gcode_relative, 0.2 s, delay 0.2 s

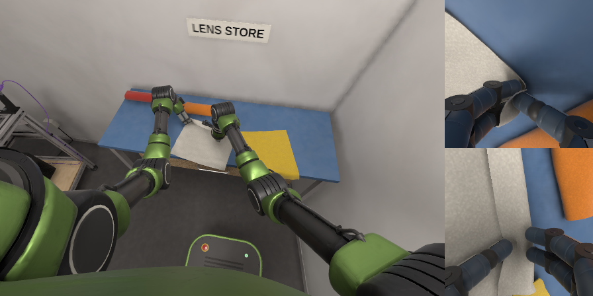R 651 107 864, 57 -1 -82, 80 -22 56, 12, tips 0 -15 145, 12 15 146, -12 14 146. L 693 295 862, 0 -38 -93, 87 46 -19, 0, tips 0 2 142, 12 -7 146, -12 -7 146. Base. Camera 102 13 1630, 51 9 -86, 17 -99 0

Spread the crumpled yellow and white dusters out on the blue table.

T1 G91 G1 X12.5 Y-2.2 Z1.0 A0.0 B0.0 C0.0 S13.1
T1 M100 (thumb) 0.0 0.4 0.0
T1 M100 (index) 0.0 -1.3 0.0
T1 M100 (middle) 0.0 0.5 0.0
